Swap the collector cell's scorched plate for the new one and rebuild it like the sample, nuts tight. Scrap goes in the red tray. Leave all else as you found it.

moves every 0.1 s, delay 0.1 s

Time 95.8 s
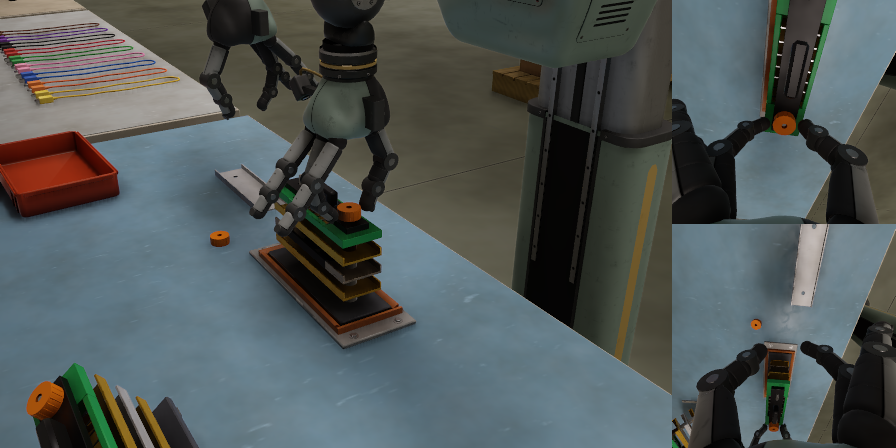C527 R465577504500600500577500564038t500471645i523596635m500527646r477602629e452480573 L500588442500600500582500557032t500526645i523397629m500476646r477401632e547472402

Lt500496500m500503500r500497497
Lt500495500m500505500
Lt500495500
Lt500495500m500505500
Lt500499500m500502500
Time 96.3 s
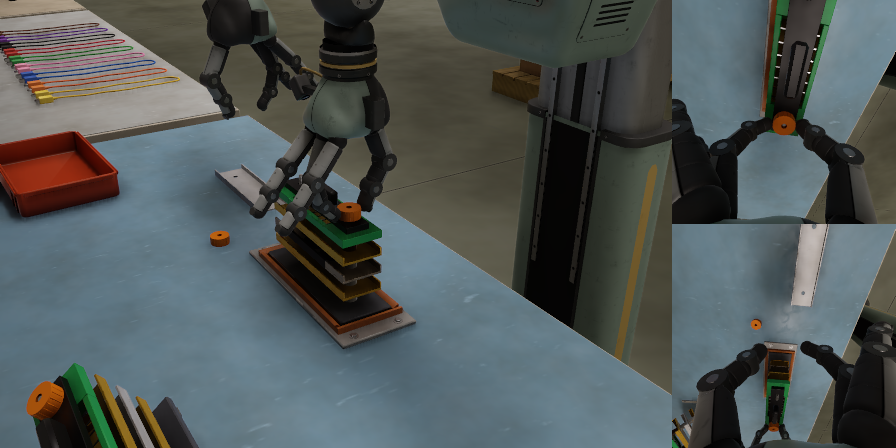C527 R465577504500600500577500564038t500471645i523596635m500527646r477603629e452480573 L500588442500600500582500557025t500522645i523397629m500480647r477401633e547472402

L501499500500498501500t500494498i500502501m500509497r500497497
L501500500500492501500t500488495i500505504m500518493r500500499
L501500500500483500500t500483493i500506505m500524489r500503503
L501499500500466500500t500484494i500506505m500523490r500505504
L501499501500451500500i500506505m500523490r500505503
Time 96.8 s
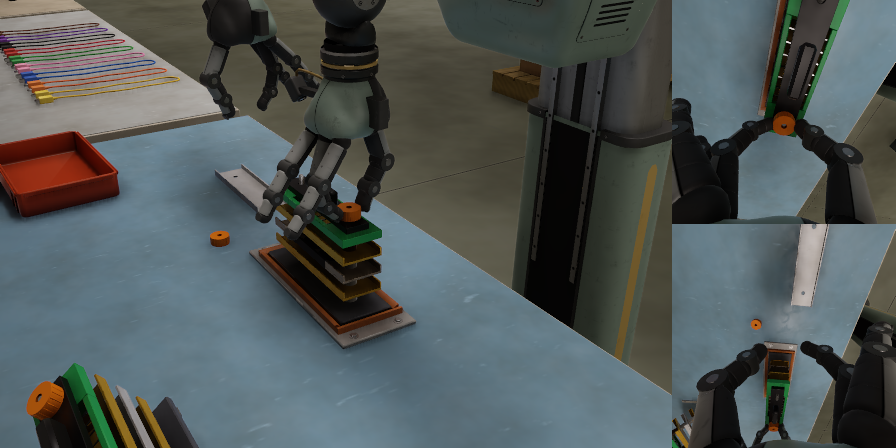C527 R465577504500600500577500564038t500471645i523596635m500527646r477603629e452480573 L500588442500600500574500567021t500520645i523401632m500481646r477404635e547473401

L501499500500443500500t500484494i500507505r500505503e499508496
L501499500500442501500i500507504r500504503
L501499500500442501500i500507504r500507504
L501499500500442501500i500507504r500506503e500508495
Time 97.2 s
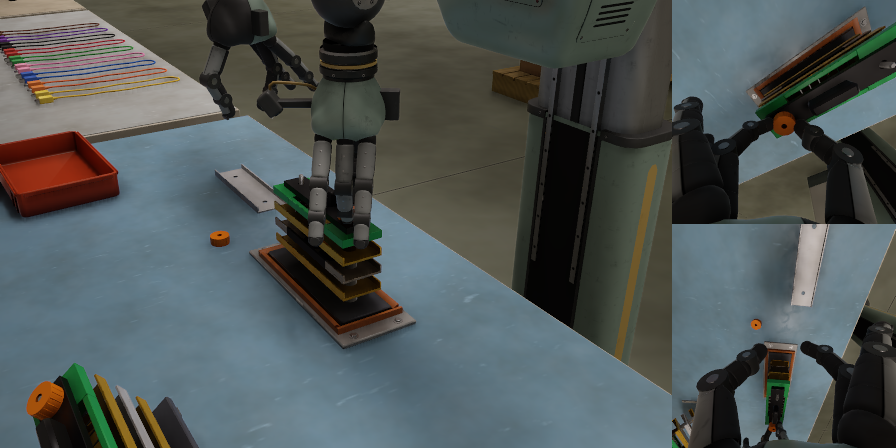C527 R465577504500600500577500564038t500471645i523596635m500527646r477603629e452481573 L500588442500600500503500600021t500520645i523410638m500482646r477410639e547477399

L501499500500442500500i500507504r500503501
L501499501501442500500i500507504r500503502
L502499501501442501500i500507503r500505503e500507497
L502499500500442501500
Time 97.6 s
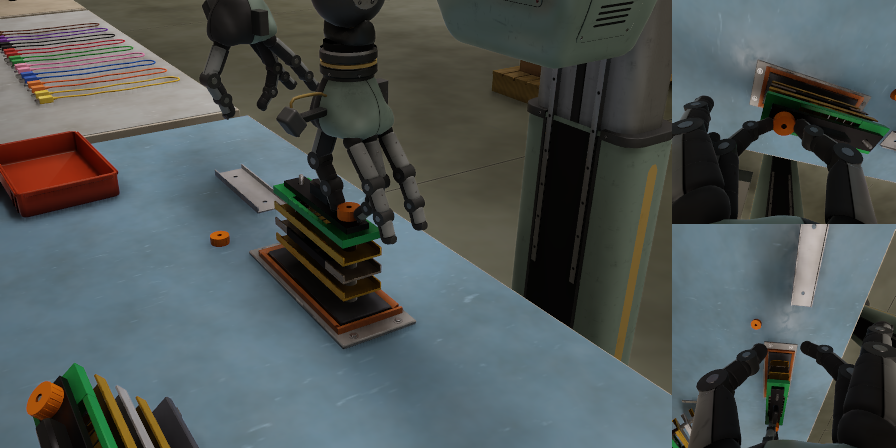C527 R465577504500600500577500564038t500471645i523596635m500527646r477603629e452481573 L500588442500600500425500567021t500520645i523418643m500482646r477415642e547481396

L501499501500441500500r500502501
L501499501500441500500
L501498500500443500500e499506497
L501499501500443501500
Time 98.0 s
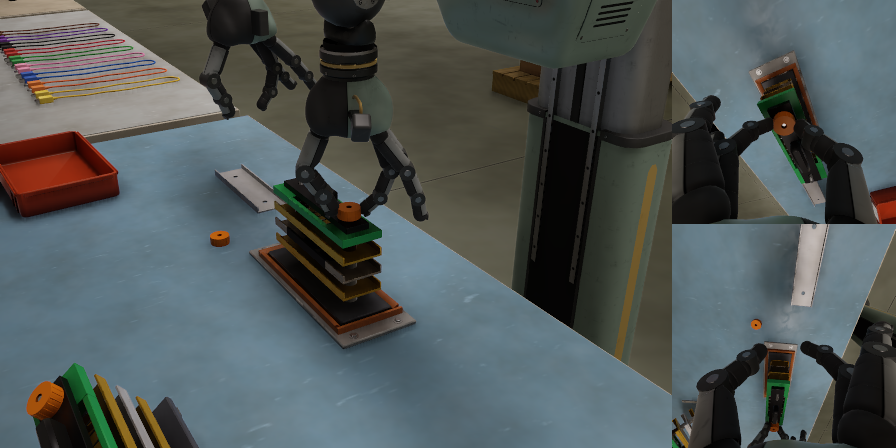C527 R465577504500600500577500564038t500471645i523596635m500527646r477602629e452481573 L500588442500600500401500485021t500520645i523423645m500482646r477419644e547484395

L501499501500442501500
L501498501501441501500e500507498
L501499501501443500500
L501499501500446500500
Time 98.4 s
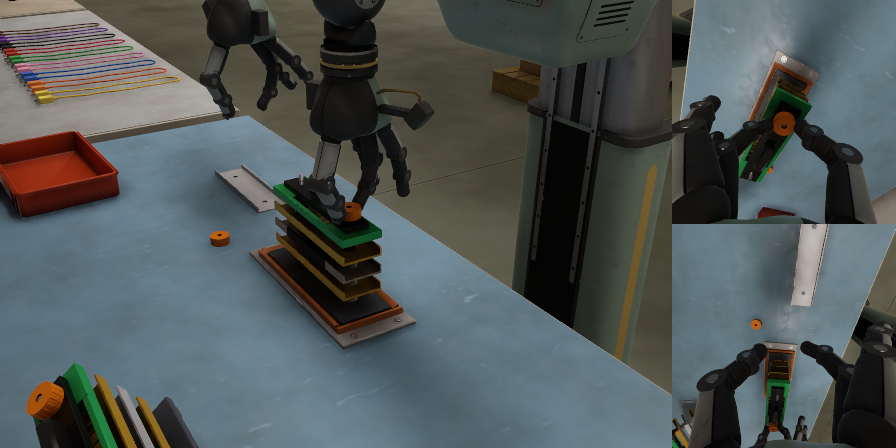C527 R465577504500600500577500564038t500471645i523596635m500527646r477603629e452481573 L500588442500600500448500415021t500520645i523423645m500482646r477419644e547487393

L501499501500466500500
hold
L501499501500498500500
hold
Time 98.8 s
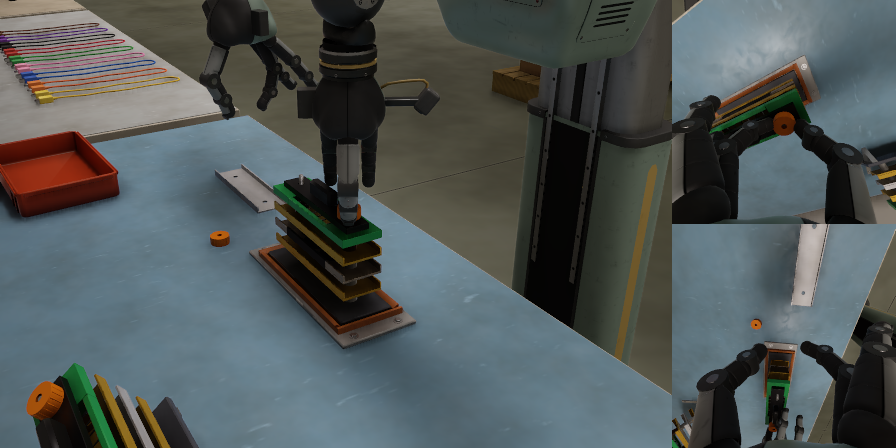C527 R465577504500600500577500564038t500471645i523596635m500527646r477603629e452481573 L500588442500600500497500400021t500520645i523423645m500482646r477419644e547489393

hold
L501499501500501500500t500488496m500517494
Lt500496499m500506498
L501499501500501501500t500501500m500499500
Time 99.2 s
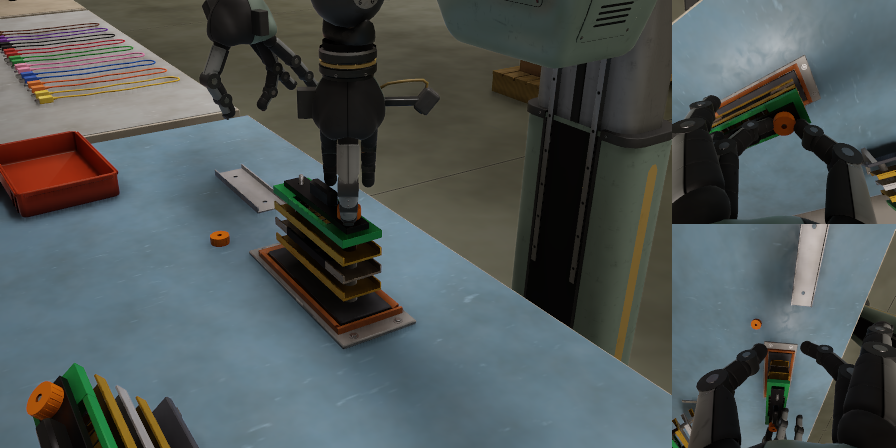C527 R465577504500600500577500564038t500471645i523596635m500527646r477602629e452481573 L500588442500600500497500400021t500520645i523423645m500482646r477419644e547489393

hold
Lm500499500
L501499501500502500500t500500499
L501498501500510500500t500503500i500498499m500497500r500499499e499495503
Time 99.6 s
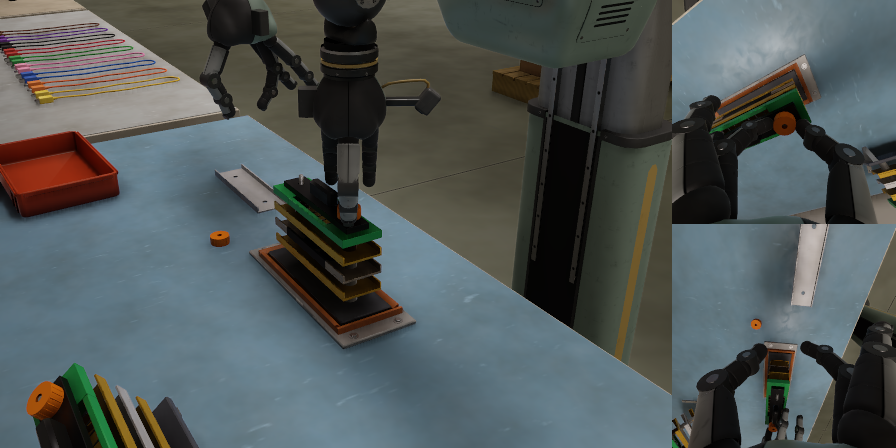C527 R465577504500600500577500564038t500471645i523596635m500527646r477603629e452481573 L500588442499600500496500400025t500522645i523423645m500480646r477419644e547489393

L501496500500520500500t500504500
L501493500499536500500
L502491501499551499500t500502500i500490495m500498500r500490494
L502491500499556499500i500484491r500486492e501488504
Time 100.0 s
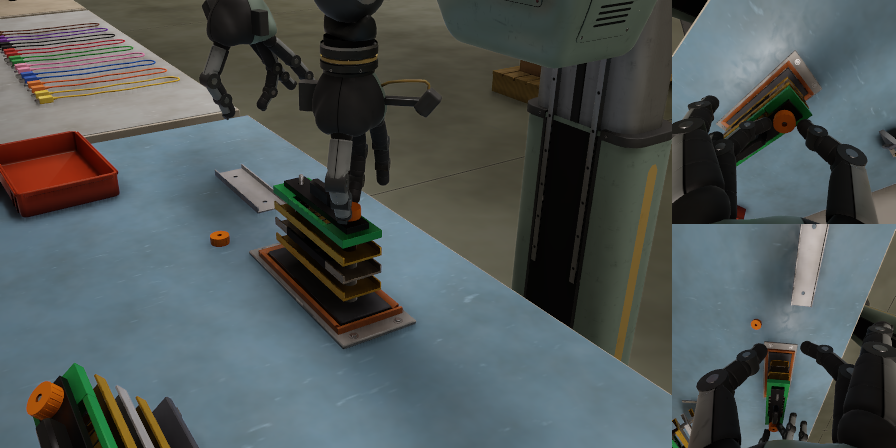C527 R465577504500600500577500564038t500471645i523596635m500527646r477603629e452481573 L500586442500600500465500406030t500525645i523421644m500478646r477419644e548486393

L501493500500557500500r500487491e502488505
L501496501500558500500i500488492m500499500r500488491e502491503
L501499500500558500500i500491493r500495496e500494504
L501499500500557500500i500493494r500492493
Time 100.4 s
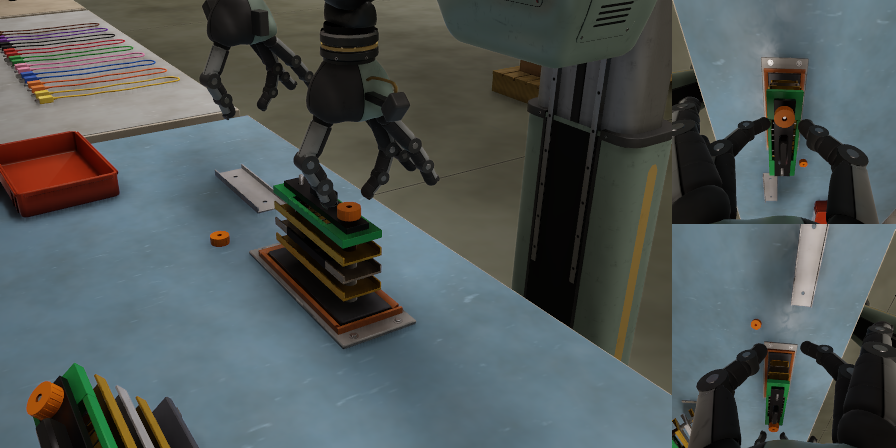C527 R465577504500600500577500564038t500471645i523596635m500527646r477603629e452481573 L500584443500600500406500465032t500526645i523405635m500476646r477405636e549482395

L501499500499557500500i500495496r500496497
L501500500499557500500r500496496e499493504
L501500500500558500500
L501499500500558499500r500498498
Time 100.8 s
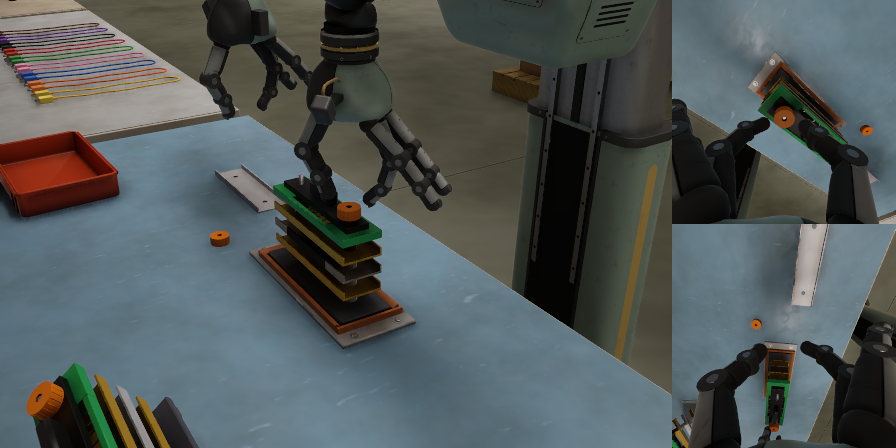C527 R465577504500600500577500564038t500471645i523596635m500527646r477603629e452481573 L500584442500600500413500549033t500526645i523397629m500476646r477399631e549479396

L501499500499557500500e499492505
L501501500499557500500
L501503501500558500500
L501505500500557500500e497496505
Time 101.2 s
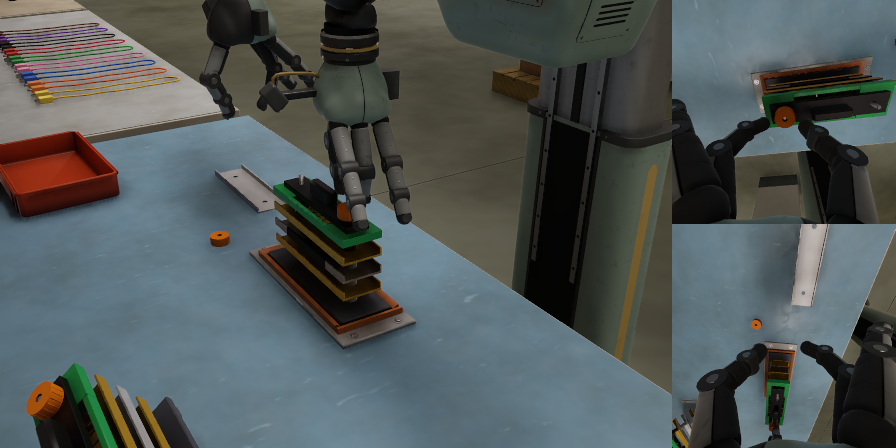C527 R465577504500600500577500564038t500471645i523596635m500527646r477603629e452480573 L500584442500600499481500598033t500526645i523397629m500476646r477397629e549476398

L501507500500557500500e496495506
L501506500500558500500e496496506
L501505501499554500500e495496506
L501502501499533500500e496497505
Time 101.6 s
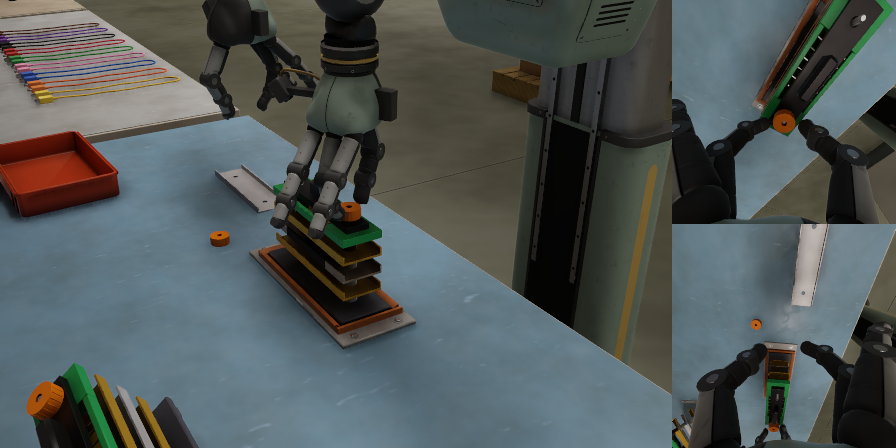C527 R465577504500600500577500564038t500471645i523596635m500527646r477602629e452481573 L500587442500600500562500578033t500526645i523397629m500476646r477397629e548474400

L501500500500512500500
hold
hold
Lt500498500m500501500
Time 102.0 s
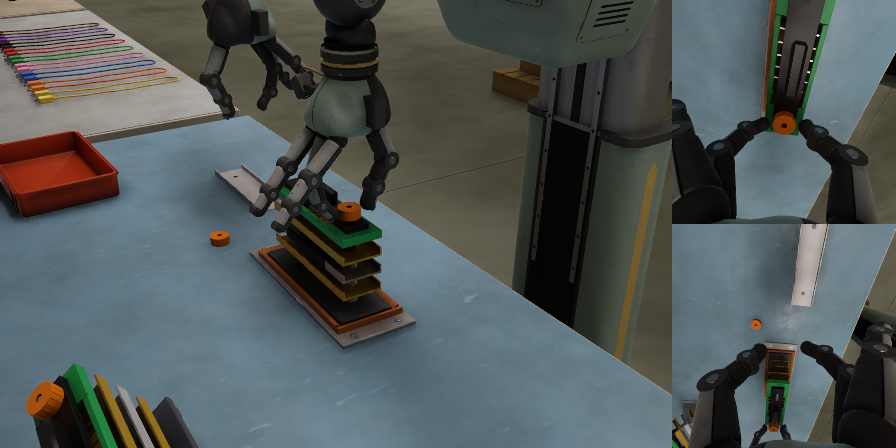C527 R465577504500600500577500564038t500471645i523596635m500527646r477602629e452481573 L500588442500600500583500556033t500526645i523397629m500476646r477397629e547473401

L500500500500499500500t500495500m500504500
hold
L501499501t500495500m500504500
Lt500495500m500504500
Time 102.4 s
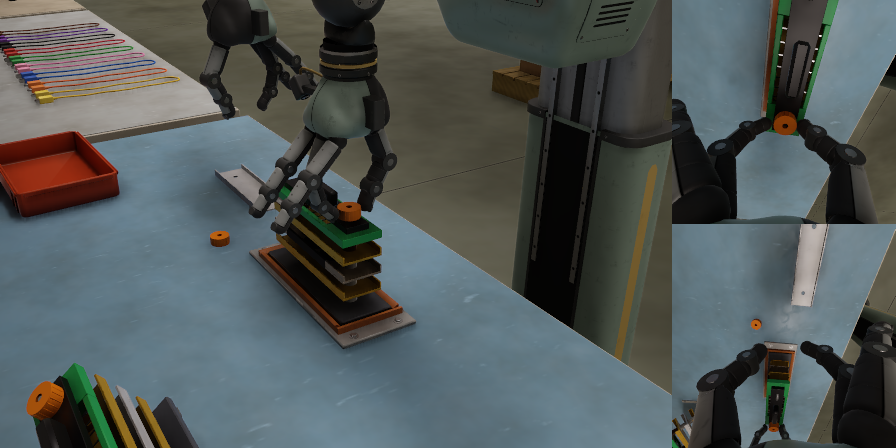C527 R465577504500600500577500564038t500471645i523596635m500527646r477602629e452481573 L500588442500600500582500557027t500523645i523397629m500479646r477397629e547473401

L501499500500499500500t500501500m500504500
L501499500500493500500t500501500m500504501
L501499500500483500500t500493498i500502501m500507498r500502501
L501500500500466500500t500486495i500505504m500515493r500506505
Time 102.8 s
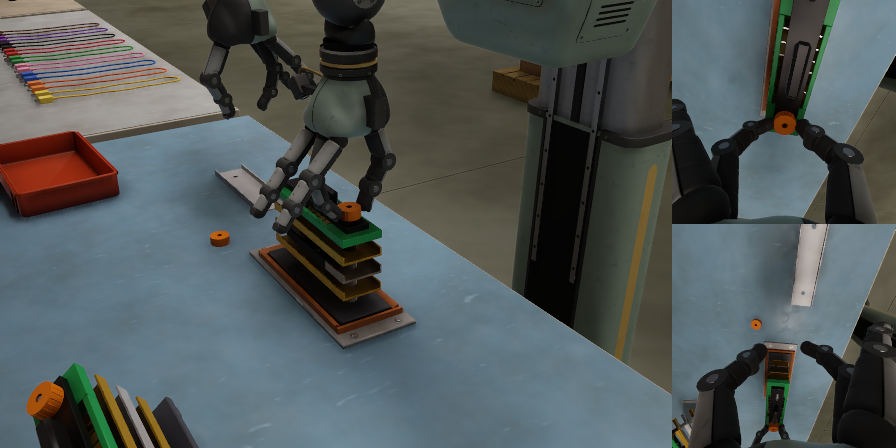C527 R465577504500600500577500564038t500471645i523596635m500527646r477603629e452481573 L500587442500600500580500561024t500522645i523397629m500481647r477397629e547473401

L502500500500451500500t500481493i500506505m500522489r500506505
L501499501500444501500t500483493i500506505r500506505e500508495
L501499500500441501500t500483493i500506505m500522490r500506505
L501499500500442500500i500507505r500507505e499507496
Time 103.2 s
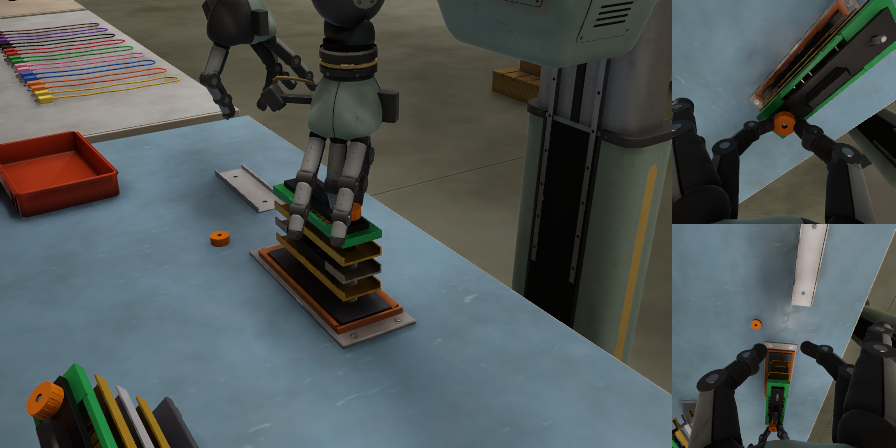C527 R465577504500600500577500564038t500471645i523596635m500527646r477603629e452481573 L500588442500600500525500597019t500520645i523403634m500483646r477403634e547476399

L501499500500443500500t500483494i500507504r500507504
L501499500500442501500i500507504r500507504
L501499500500442501500i500507504r500507504e500508495
L501499500500442500500i500507504r500507504
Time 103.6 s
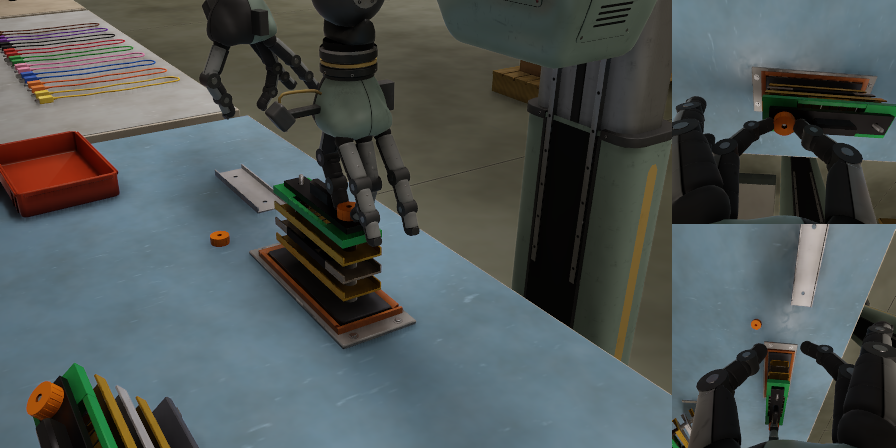C527 R465577504500600500577500564038t500471645i523596635m500527646r477603629e452481573 L500588442500600500442500582019t500520645i523412639m500483646r477412639e547480397

L501499500500442500500i500507504r500507504
L501499501500442501500i500507503r500507503e500507497
L501499500500441501500
L501499500501441500500
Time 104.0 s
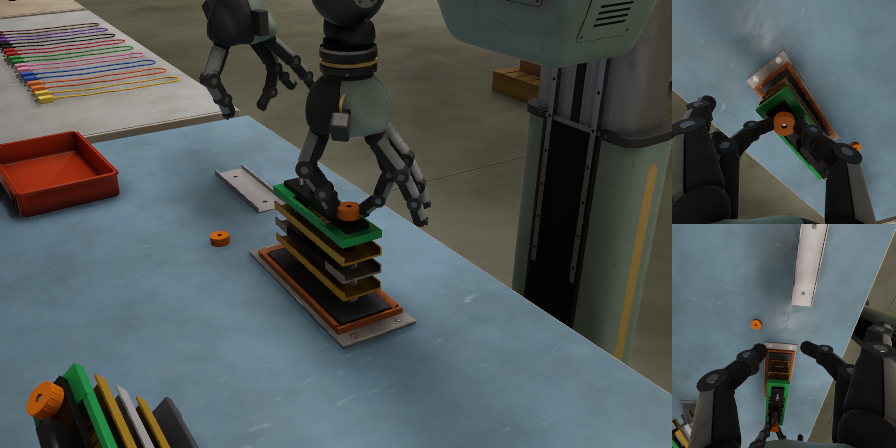C527 R465577504500600500577500564038t500471645i523596635m500527646r477603629e452481573 L500588442500600500400500508019t500519645i523420644m500483646r477420644e547483395

L501499500501441500500e499507497
L501499501500442500500
L501499501500442500500
L501499501500443501500e500505498
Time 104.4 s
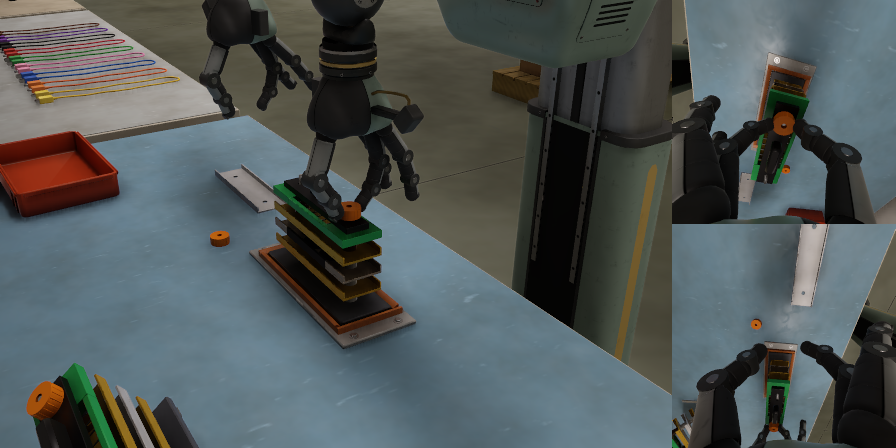C527 R465577504500600500577500564038t500471645i523596635m500527646r477603629e452480573 L500588442500600500431500428019t500519645i523423645m500482646r477423645e547486394

L501499501500446501500
L501499501500466500500
L501499501500488500500
L501499501500498500500
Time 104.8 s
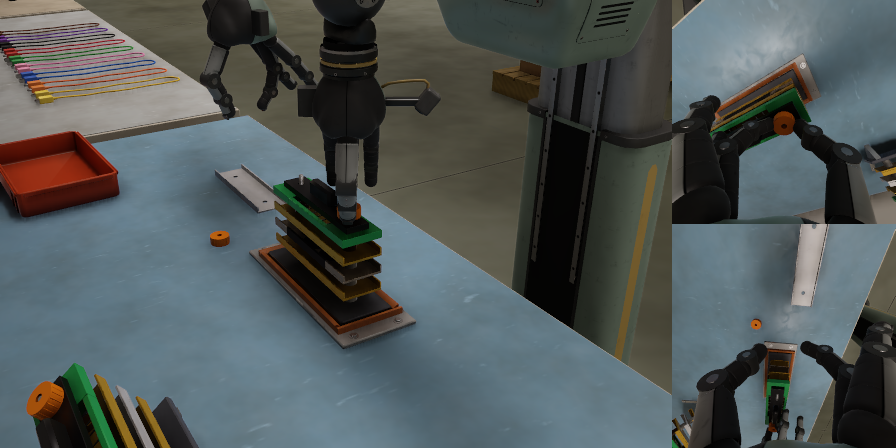C527 R465577504500600500577500564038t500471645i523596635m500527646r477603629e452481573 L500588442500600500496500400019t500519645i523423645m500482646r477423645e547488393

hold
Lt500488495m500517493
L501499501500501500500t500496499m500506498
Lt500501500m500499500
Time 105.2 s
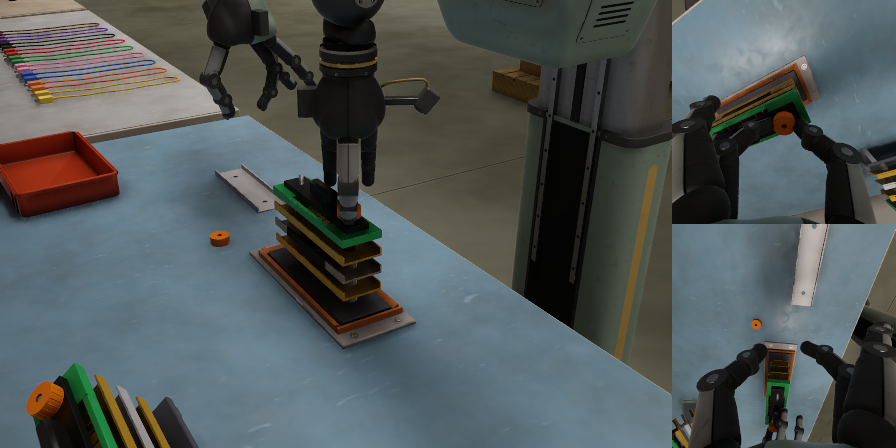C527 R465577504500600500577500564038t500471645i523596635m500527646r477602629e452481573 L500587442500600500497500400020t500520645i523423645m500482646r477423645e547488393

hold
hold
Lt500501500m500499500
L501499500500502500500t500503500i500497499m500497500r500497499
L501498500500510500500t500505499i500490495m500495500r500490495
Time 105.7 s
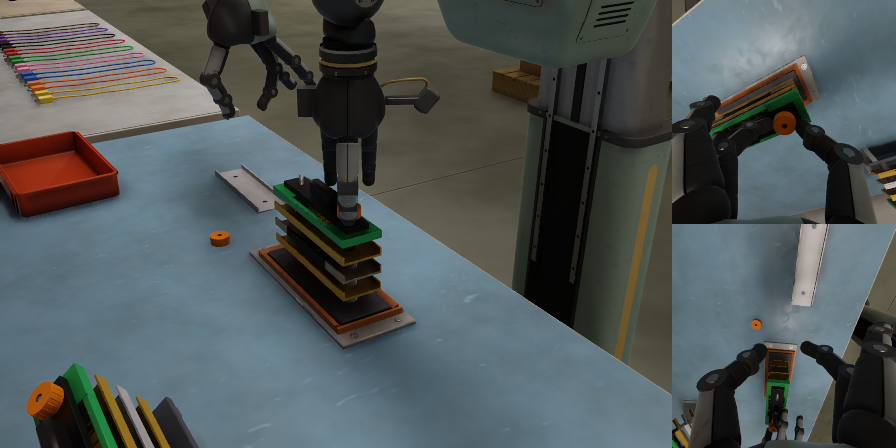C527 R465577504500600500577500564038t500471645i523596635m500527646r477603629e452481573 L500587442500600500496500400024t500522645i523422645m500480646r477423645e547488393

L501496501500521500500i500483491r500486492
L501493501500536500500t500503500i500484490r500486492
L501491501500550500500t500501500i500487491r500488492e502488504
L501492500499557500500i500491493r500491494
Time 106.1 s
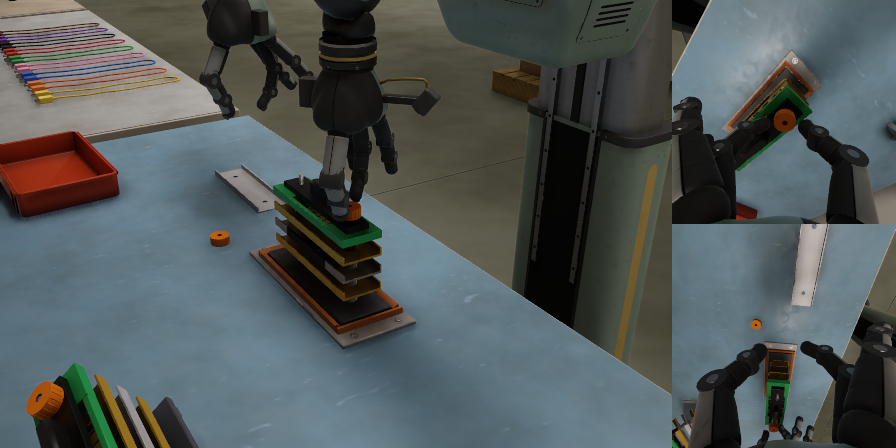C527 R465577504500600500577500564038t500471645i523596635m500527646r477603629e452481573 L500585443500600500456500410033t500526645i523406636m500476646r477408637e548487393

L502493500499558500500i500494495r500492494
L502496500500558500500r500494495e501492504
L501499500500557500500i500498498e500492504
L501499500500558500500
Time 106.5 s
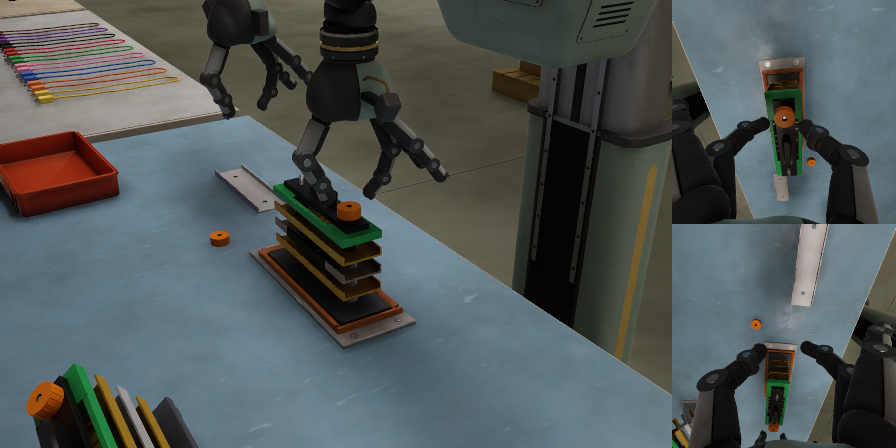C527 R465577504500600500577500564038t500471645i523596635m500527646r477603629e452481573 L500583442500600500403500476033t500526645i523399630m500476646r477399630e549482395

L501499501500557500500
L501499500500558500500e499493505
L501499500499557500500
L501499500499557500500
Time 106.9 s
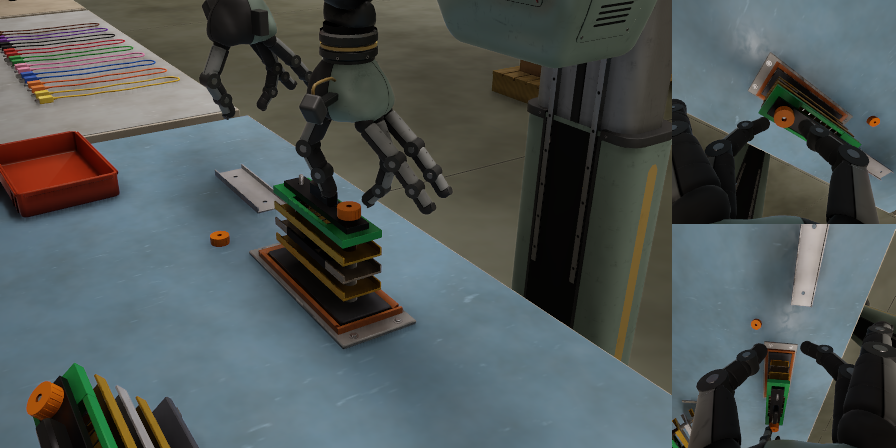C527 R465577504500600500577500564038t500471645i523596635m500527646r477602629e452480573 L500583442500600500419500558033t500526645i523398629m500476646r477398629e549479396

L501500500500557500500
L501501500500556500500e499493505
L501503500500557500500
L501505501500558500500
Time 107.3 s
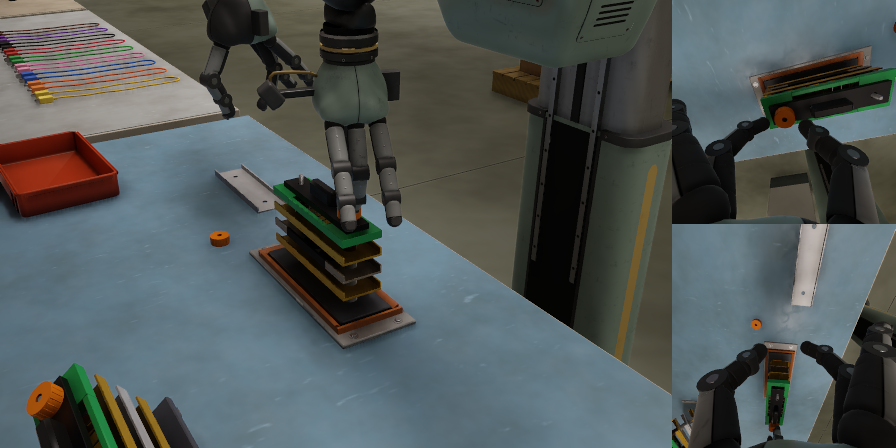C527 R465577504500600500577500564038t500471645i523596635m500527646r477602629e452480573 L500584442500600500491500600033t500526645i523398629m500476646r477398629e549476398

L500507501500557500500e495497506
L500506500499558500500e495495507
L501505500499553500500e496493508
L501503500500534500500e497494506
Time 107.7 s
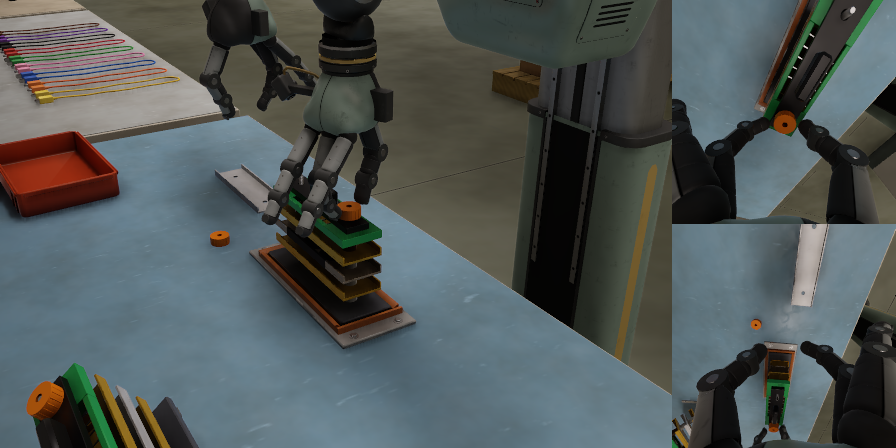C527 R465577504500600500577500564038t500471645i523596635m500527646r477603629e452481573 L500587442500600500570500572033t500526645i523398629m500476646r477398629e548474400

L501500500500512500500
hold
hold
Lt500497500m500503500
L501499501500499500500t500495500m500504500
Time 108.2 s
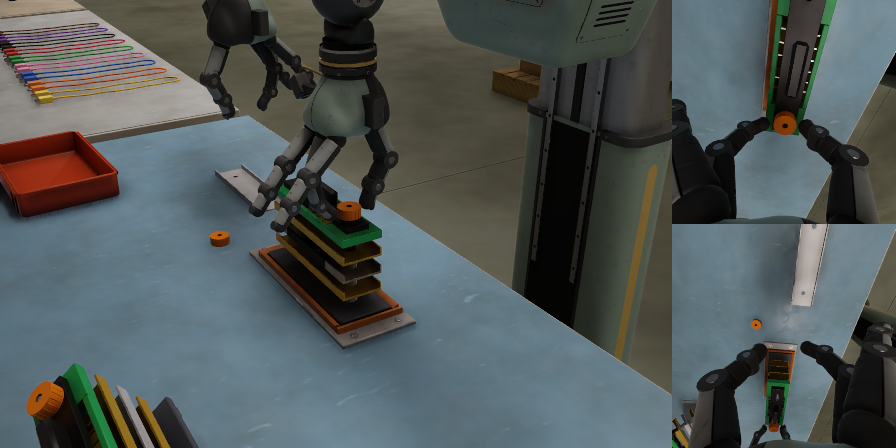C527 R465577504500600500577500564038t500471645i523596635m500527646r477602629e452481573 L500587442500600500582500557033t500526645i523398629m500476646r477398629e547472402

Lm500504500
Lt500496500m500504500
Lt500496500m500504500
L501500500500499500500t500501500m500504500
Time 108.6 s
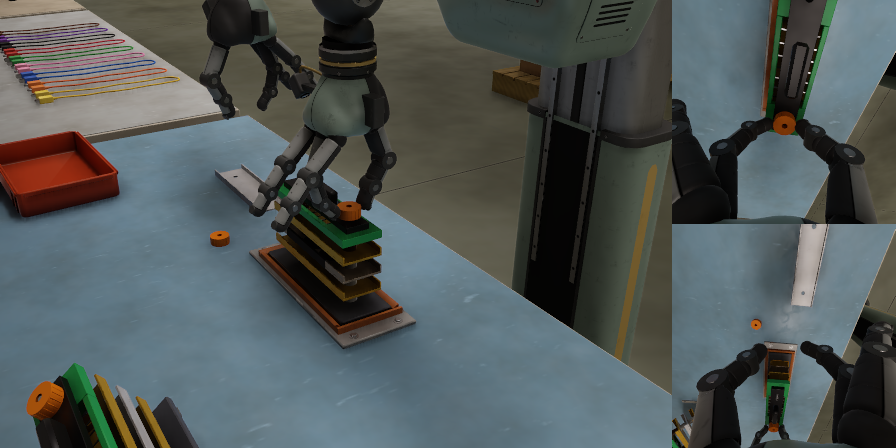C527 R465577504500600500577500564038t500471645i523596635m500527646r477603629e452481573 L500587442500600500582500557024t500522645i523398629m500480646r477398629e547472402

L501500500500493500500t500501500m500501500
L501500500500483500500t500494498i500501501m500508497r500501501
L502499500500466500500t500487496i500506505m500516494r500504504
L502499500500450501500t500483494m500523490r500506505
